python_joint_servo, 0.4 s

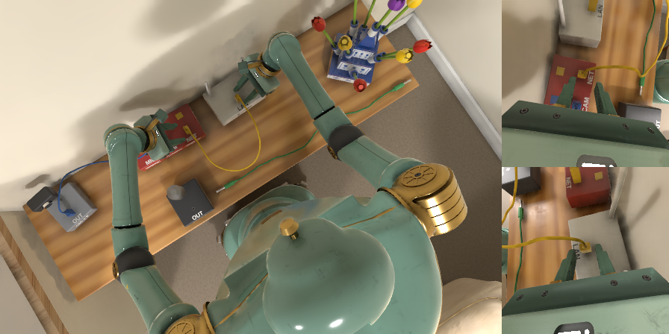R joints 28 2 0 69 80 -117 -51, 480 -128 80, -3 63 -78, 100 4 -1, 36. L joints 37 19 -37 78 92 -99 -34, 478 93 113, -4 -52 -85, -100 6 0, 36. Torso joints 442. Base. Camera 205 26 1227, 7 -5 -100, -54 -84 0
right.servo_j([0.486, 0.040, -0.004, 1.203, 1.397, -2.033, -0.884])
right.gripper.move(0.036)
left.servo_j([0.640, 0.337, -0.648, 1.357, 1.613, -1.726, -0.599])
left.gripper.move(0.036)
torso.move(0.442)
base.move(0.000, 0.000, 0.000)

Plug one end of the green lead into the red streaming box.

right.servo_j([0.485, 0.059, -0.004, 1.265, 1.462, -2.110, -0.805])
left.servo_j([0.692, 0.402, -0.842, 1.634, 1.589, -1.970, -0.193])
